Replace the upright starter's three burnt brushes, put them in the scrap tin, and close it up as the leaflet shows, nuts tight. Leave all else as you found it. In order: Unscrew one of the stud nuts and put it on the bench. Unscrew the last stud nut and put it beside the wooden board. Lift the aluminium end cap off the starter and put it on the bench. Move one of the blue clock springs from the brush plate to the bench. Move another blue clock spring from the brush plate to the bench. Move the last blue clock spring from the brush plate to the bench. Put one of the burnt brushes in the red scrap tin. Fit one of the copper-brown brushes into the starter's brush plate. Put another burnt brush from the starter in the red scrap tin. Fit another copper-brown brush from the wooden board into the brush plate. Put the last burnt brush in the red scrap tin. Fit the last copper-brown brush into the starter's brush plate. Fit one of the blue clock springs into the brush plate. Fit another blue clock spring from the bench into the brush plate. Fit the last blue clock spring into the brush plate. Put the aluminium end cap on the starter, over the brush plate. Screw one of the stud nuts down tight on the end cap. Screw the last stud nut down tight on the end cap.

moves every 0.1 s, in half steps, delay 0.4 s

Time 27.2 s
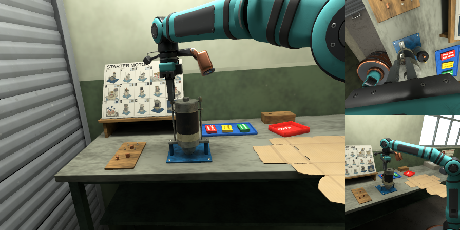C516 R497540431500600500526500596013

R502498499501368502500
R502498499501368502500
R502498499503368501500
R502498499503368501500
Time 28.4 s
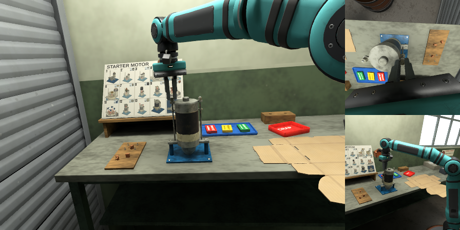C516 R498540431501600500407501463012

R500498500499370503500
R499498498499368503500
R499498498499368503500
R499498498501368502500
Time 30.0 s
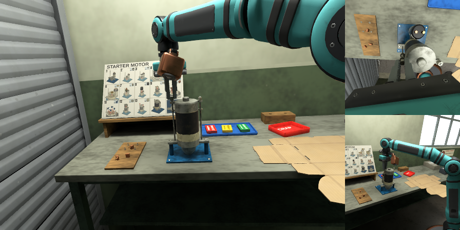C516 R497539431500600500598500522012

R502496499
R501488497
R501476497
R501464497
R504456500500506500500
R513456499500518500500
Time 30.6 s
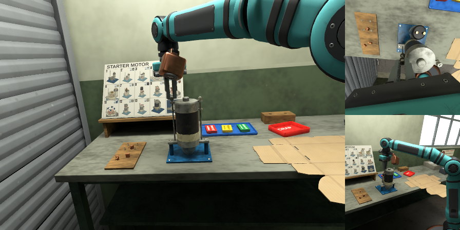C516 R497539431500600500597500523012

R528462501500536500500
R544470501500558500500
R558480502500576500500
R569490500500592500500
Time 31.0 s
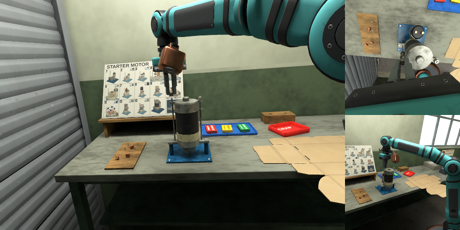C516 R498533431500600500598500521012

R578502500500604500500
R588512497500612500500
R591524495500618500500
R595536493500622500500
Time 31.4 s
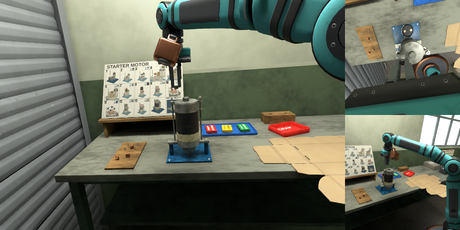C516 R505529432500600500599500485012

R595546490500624500500
R595558486500624500500
R592570481502622499500
R587582475501622497500
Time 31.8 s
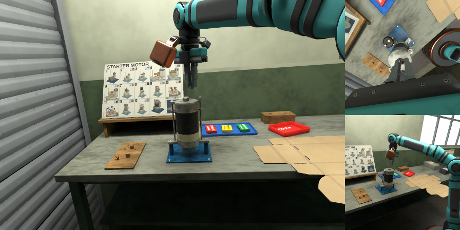C516 R518531432500600499573500431012

R579594470501620497500
R569604464500616500500
R562612459500612500500
R553616455500604500500
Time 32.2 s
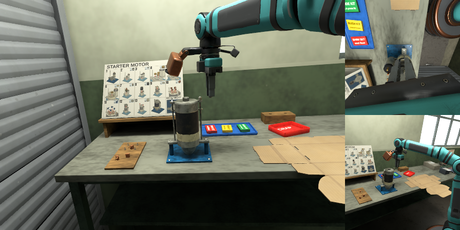C516 R535541430499600499505499400012

R543618453501594497500
R533618452501580497500
R526612456501566497500
R518598462500552500500
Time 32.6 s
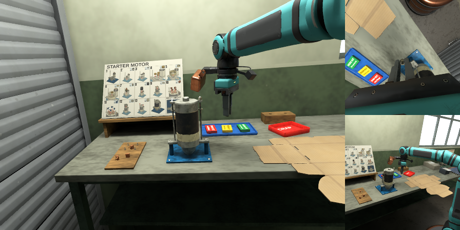C516 R548559425499600499437499422012

R509584472500536500500
R505566484500520500500
R502548492
R501532497
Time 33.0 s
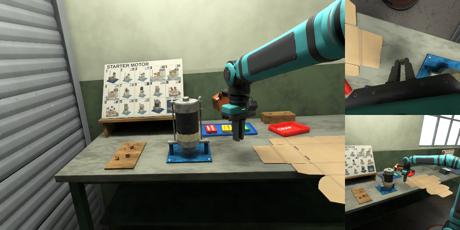C516 R555581417500600500406500465012

R499520498
R499510498
hold
hold
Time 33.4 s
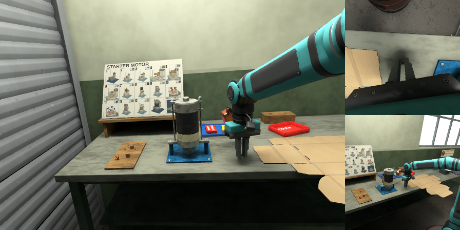C516 R556594413500600500402500481012

R499500498500500500510
R499500498500500500507
R499498498
R501492497
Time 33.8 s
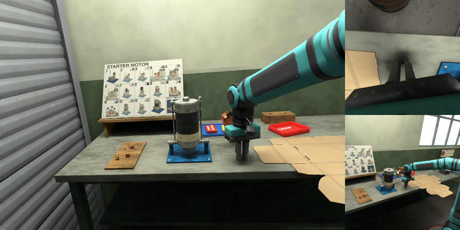C516 R556597413500600500402500481012

R501486497
R501480497
R500470500
R500456500500504500500
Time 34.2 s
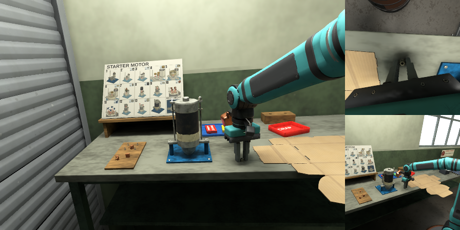C516 R556597413500600499402500481019

R495438503500518500500
R487422505500536500500
R478408510500560500500
R469398515500580500500
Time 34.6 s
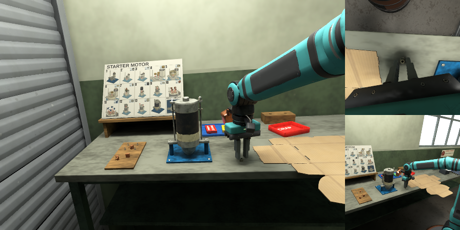C516 R556592413500600499402500481019

R462390519500598500500
R455386523500610500500
R450384526500618500500
R447384527499620498500
